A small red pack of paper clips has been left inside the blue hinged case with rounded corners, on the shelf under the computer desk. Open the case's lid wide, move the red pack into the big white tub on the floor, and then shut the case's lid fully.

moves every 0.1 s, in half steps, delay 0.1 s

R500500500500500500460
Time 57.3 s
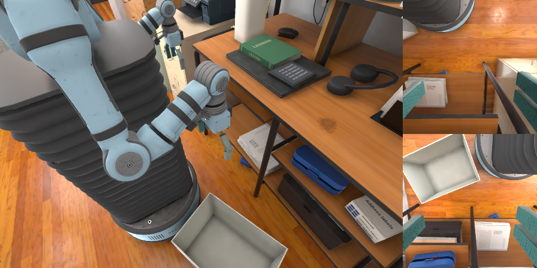C550 R497622344500600500452500588120e451581308 L457622465500600500452500588120e407583438

R510502501504508500460
R528506501512520499460
R540508500516528500460
R542506500516530500468
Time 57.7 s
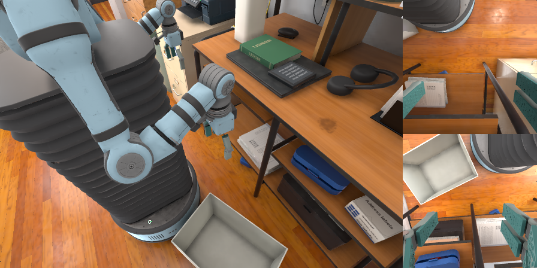C550 R501623345500600505461495592081e453579306 L457622465500600500452500588120e407583438

R542504498516530499500
R542504498518530498500
R540502498518530498500
R540502498518532498500
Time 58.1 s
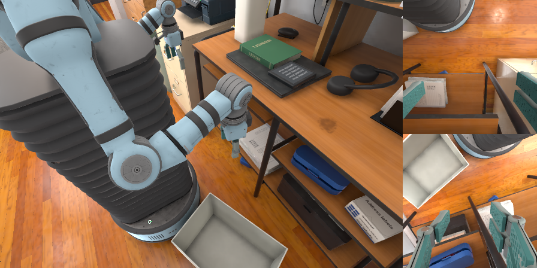C550 R510624344502599517483484597060e459575300 L457622465500600500452500588120e407583438

R540502496518530498500
R540502494520530498500
R538500494518530498500
R538498494518530498500
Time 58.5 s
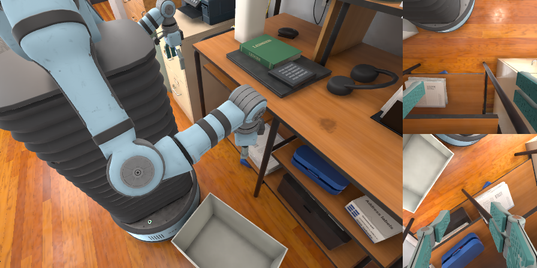C550 R519625343508595530508469595060e463569295 L457622465500600500452500588120e407583438

R537498492518530498500
R537498490518530498500
R535498493518530498500
R537498492518530498500
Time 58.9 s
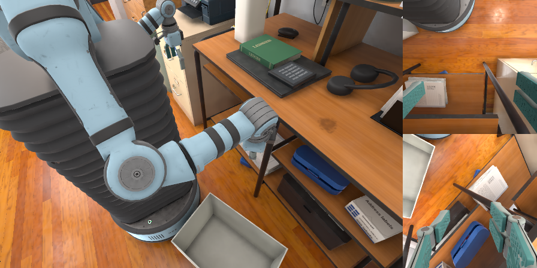C550 R526624342515591539526458587060e465567292 L457622465500600500452500588120e407583438

R535496491518530498500
R537496490518530498500
R527498491514522499500
hold
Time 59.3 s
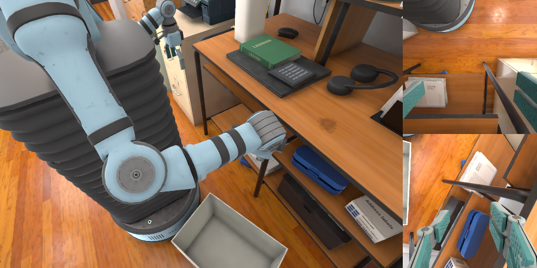C550 R534624340524585547543448573060e466565290 L457622465500600500452500588120e407583438

hold
hold
hold
hold
R500504500 L500504500
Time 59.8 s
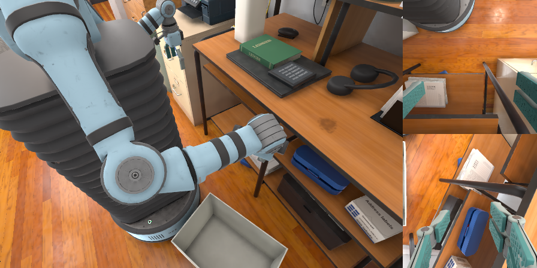C550 R535624340525584547545446572060e466565290 L457622465500600500452500588120e407583438

R500512500e500512500 L500512500e500512500
R500520502e500522498 L498520500e500524500
R500526502e500530498 L498528500e500532500
R500532500e500534498 L500532500e500536500
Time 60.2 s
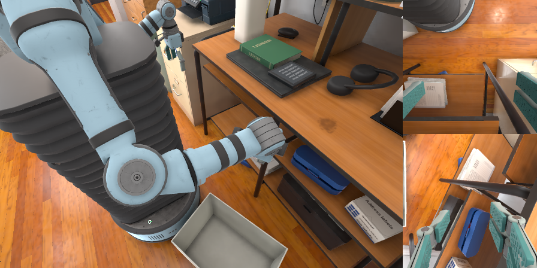C550 R535627340525584547545446572060e466569290 L457625465500600500452500588120e407587438

R500540500e500540500 L500540500e500540500
R500548500e498546502 L500548500e500542500
R500550500e498546504 L500550500e498542498
R500548500e498544504 L500548500e498542498
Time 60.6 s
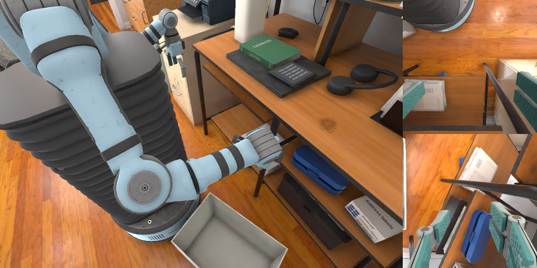C550 R535637340525584548544446572060e465578291 L457635465500600500452500588120e407596438

R500542500e500540500 L500542500e500540500
R500538500e500540498 L500538500e500540500
R500538500e500540498 L500538500e500542500
R500540500e500542500 L500540500e500542500
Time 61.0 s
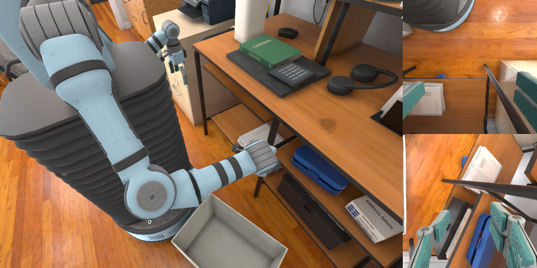C550 R535646340525584547544446572060e465587291 L457644465500600500452500588120e407605438

R500540500e500540498 L500540500e500542500
R500542500e500542500 L500542500e500542500
R500544500e498542500 L500544500e500542500
R500542500e500542500 L500542500e500542500
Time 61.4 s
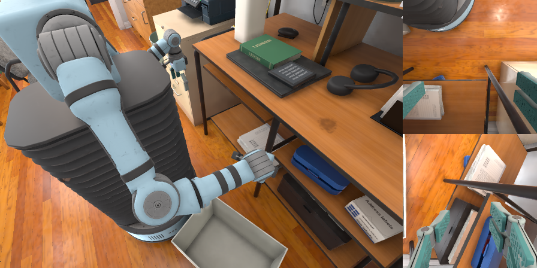C550 R535654340525584547544446572060e465594291 L457652465500600500452500588120e407612438

R500538500e500540498 L500538500e500542500
R500540500e500540498 L500540500e500540500
R500540500e500540500 L500540500e500540500
R500538500e500540498 L498540500e500540500
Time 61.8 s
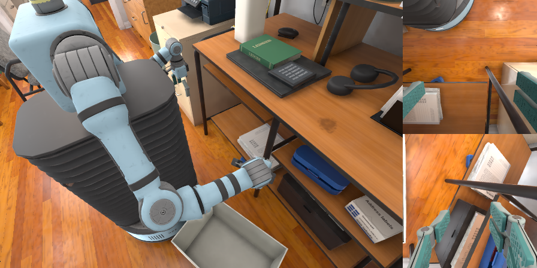C550 R535663340525584547544446572060e465604291 L457661465500600500452500588120e407621438

R500540500e500542500 L500542500e500542500
R500542500e500542500 L500540500e500542500
R500542500e500542500 L500540500e500542500
R500542500e498542500 L500542500e500542500
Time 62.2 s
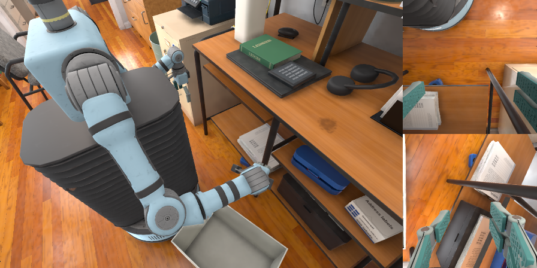C550 R535673340525584547544446572060e465613291 L457670465500600500452500588120e407630438

R498542500e498542500 L500544500e500542500
R500540500e500540500 L500540500e500540500
R500540500e500540500 L498540500e500540500
R500538500e500540498 L500538500e500540500
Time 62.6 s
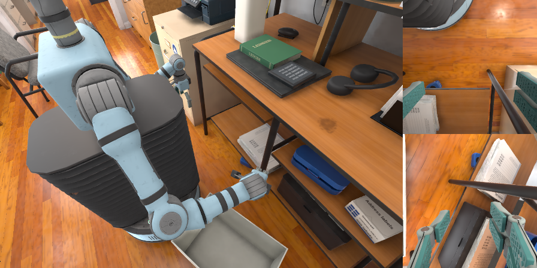C550 R535683340525584547544446572060e465624291 L457681465500600500452500588120e407642438

R500540500e500540498 L500540500e500542500
R500540500e500542500 L500540500e500542500
R500540500e500542500 L500542500e500542500
R500538500e500540498 L500538500e500540500
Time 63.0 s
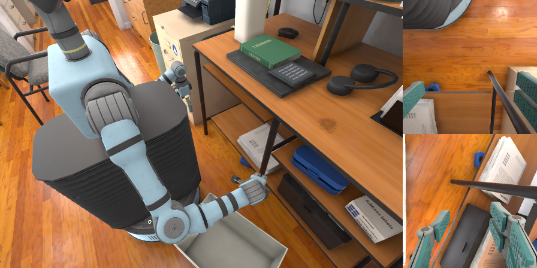C550 R535691340525584547544446572060e465631291 L457689465500600500452500588120e407649438

R500538500e500540498 L500536500e500540500
R500534500e500538496 L500534500e502540502
R500526500e501530494 L500526500e502536502
R498518500e500522496 L500518500e502524502
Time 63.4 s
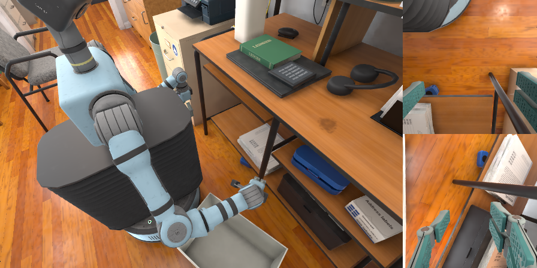C550 R535699340525584547544446572060e466639290 L457697465500600500452500588120e407658438

R498510500 L500510500e500510500
R500504500
hold
hold
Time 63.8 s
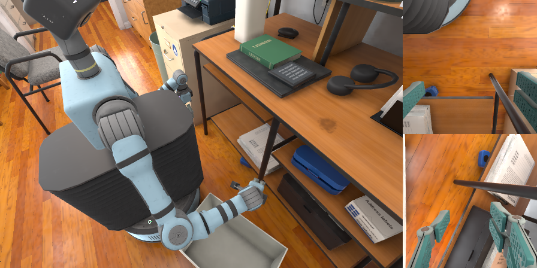C550 R535701340525584547544446572060e466642290 L457699465500600500452500588120e407661438

R530468497505508493500
R562434496511516487500
R574422495513518485500
R572426495515518485500
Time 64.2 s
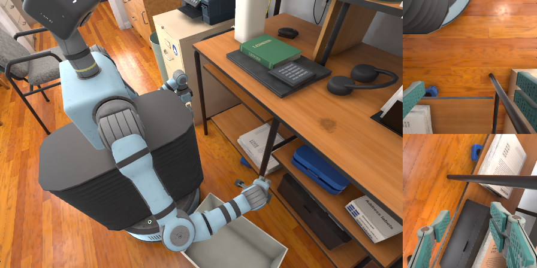C550 R543692339534580549546440565060e470638287 L457699465500600500452500588120e407661438

R576424495517518484500
R574424495516520482500
R578426497516522480500
R580432496518522480500
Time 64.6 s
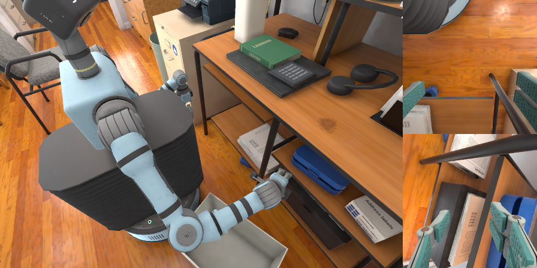C550 R557678338547571552547430553060e474634287 L457699465500600500452500588120e407661438

R582450498518524480500
R574470499516524482500
R548486499511518487500
hold
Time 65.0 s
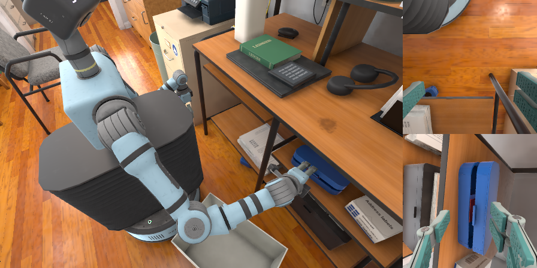C550 R574666338564557552545418536060e480634292 L457699465500600500452500588120e407661438

hold
hold
R519502510502500498500
R536504523
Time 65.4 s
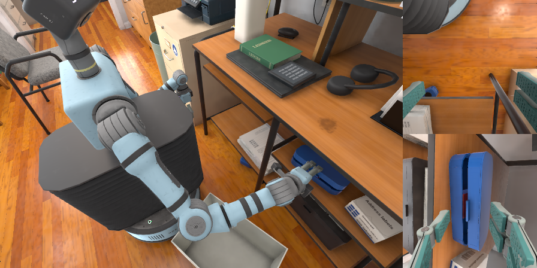C550 R576666338567555550544416533060e480635293 L457699465500600500452500588120e407661438

R537506527502500498500
R528504521
R515490513
R509476507502502496500
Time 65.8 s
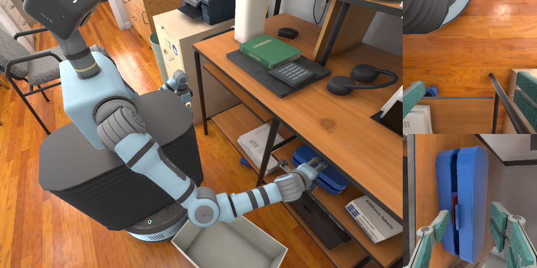C550 R584667343567553551543415532060e486637303 L457699465500600500452500588120e407661438

R509462505507500489500
R511454509512500483500
R517448514516500478500
R522450518518500476500
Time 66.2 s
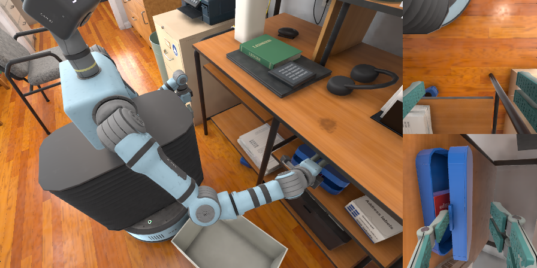C550 R586660344571546553537411528060e486636302 L457699465500600500452500588120e407661438

R528458521518500476500
R532464525516500478500
R537474529516500478500
R539482528516500478500
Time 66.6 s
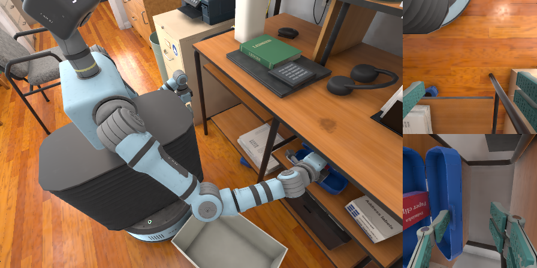C550 R593649350577524559519403515060e490637309 L457699465500600500452500588120e407661438

R537492527512502483500
R528502521509502487500
R496510496505502493500
R468516475504502500500
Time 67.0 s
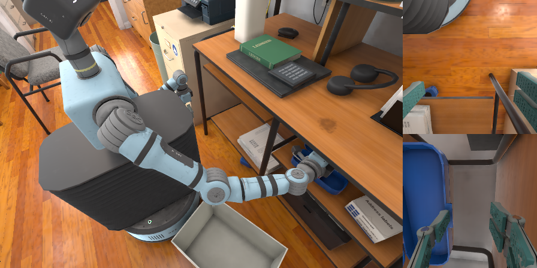C550 R599648354579509560507400506060e493636316 L457699465500600500452500588120e407661438

R471518475509504511500
R489518487518506522500
R499518494523508526500
R499518494525508528500
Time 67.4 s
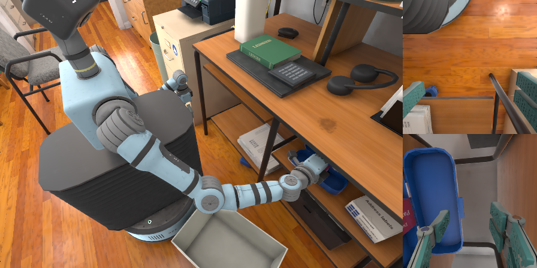C550 R595652350580512558516401498060e489639311 L457699465500600500452500588120e407661438

R499518492525508528500
R499516492523508528500
R497516494523508526500
R496516496525510526500
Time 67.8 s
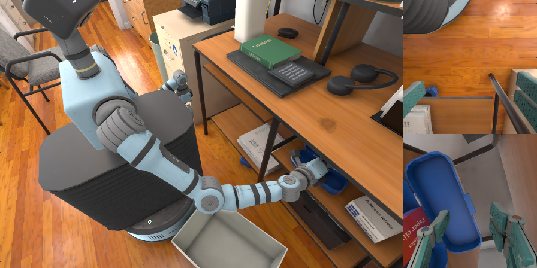C550 R595655348581518556535409479060e489639311 L457699465500600500452500588120e407661438

R496518496525510526500
R496518496523510526500
R496516496523510528500
R496514498525510528500
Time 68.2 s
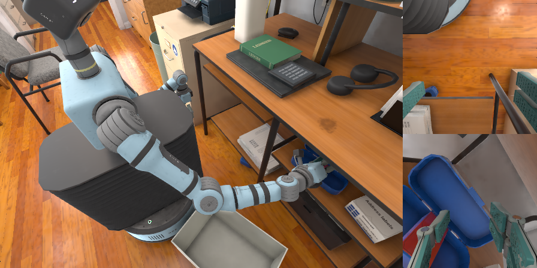C550 R594660348581525554551425458060e488639311 L457699465500600500452500588120e407661438

R496514498525510526500
R494514499523510526500
R494512499523512528500
R494510499521512528500
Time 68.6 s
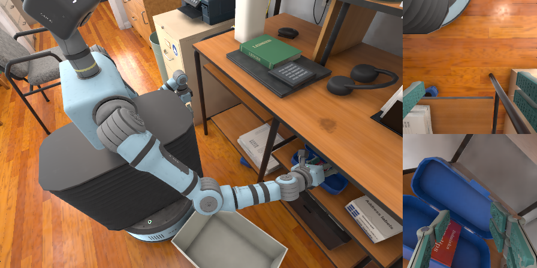C550 R593663347579531553560446441060e488640310 L457699465500600500452500588120e407661438

R494510499519512528500
R494508499519512530500
R494508497515510531500
R492508497513510533500
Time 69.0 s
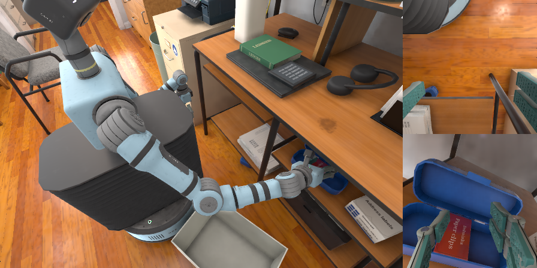C550 R591665347576541551564470429060e488638310 L457699465500600500452500588120e407661438

R488508497509510535500
R486508497505510536500
R484508498503512534500
R484510496501510532500
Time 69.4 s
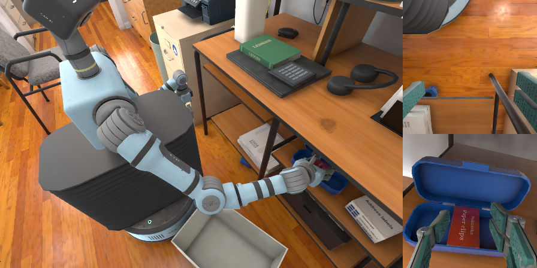C550 R589667346567556548563491422060e491636310 L457699465500600500452500588120e407661438

R488506497500506522500
hold
hold
hold
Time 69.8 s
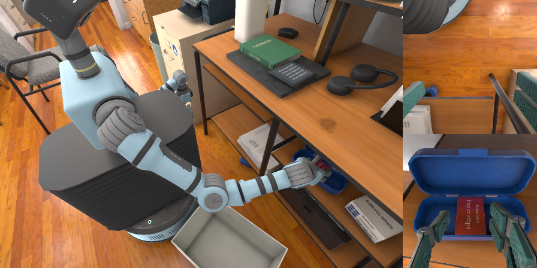C550 R587668346561565545560500420060e492635311 L457699465500600500452500588120e407661438

R511508505500498500515
R519518512
R521524514
R519524512
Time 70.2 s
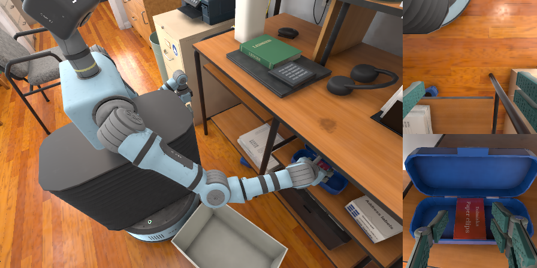C550 R589671347561565547561500421075e495634316 L457699465500600500452500588120e407661438

R515522509
R511520507
hold
R502504502
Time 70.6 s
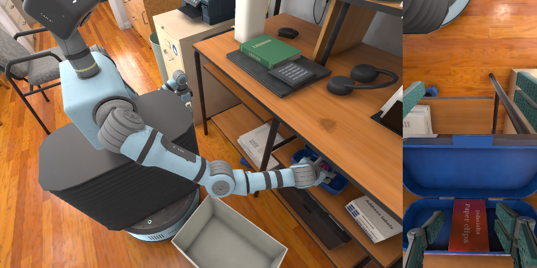C550 R592676349561564547561500421075e498632321 L457699465500600500452500588120e407661438

hold
hold
R500500500500500500460
R500500500500500500460
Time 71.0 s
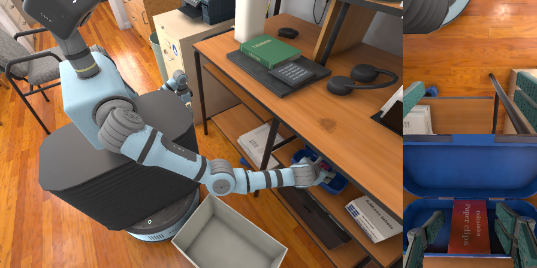C550 R593676349561565546561500420075e498632321 L457699465500600500452500588120e407661438

R500500500500500500460
R500500500500500500460
R500498498500500500460
R500498500500500500490
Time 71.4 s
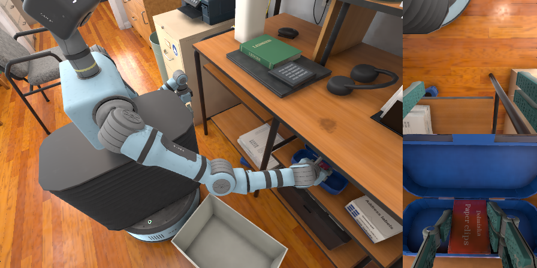C550 R593676349561565546561500421049e498632321 L457699465500600500452500588120e407661438

R500498500500500500490
R500492500500500500490
R498486498
R496480496
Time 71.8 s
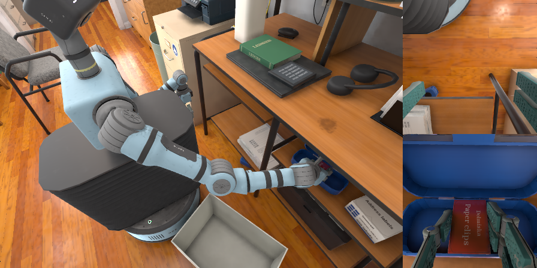C550 R593675349561565546561500420049e498632320 L457699465500600500452500588120e407661438

R494480497
R494486499
hold
hold
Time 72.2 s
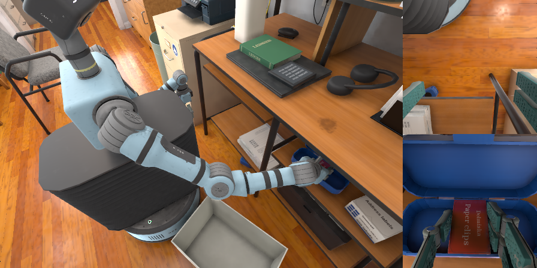C550 R591672349561565546561500420049e496633318 L457699465500600500452500588120e407661438

hold
hold
hold
hold
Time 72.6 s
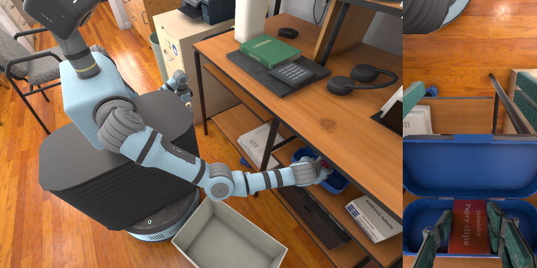C550 R591672349561565546561500421049e496633318 L457699465500600500452500588120e407661438

R467488471507498491500 L508508501497508490490
R432478444511494487500 L518516502492516481500
R410476440513490491500 L522518498490520475500
R409480448510488501500 L522516494492520475500
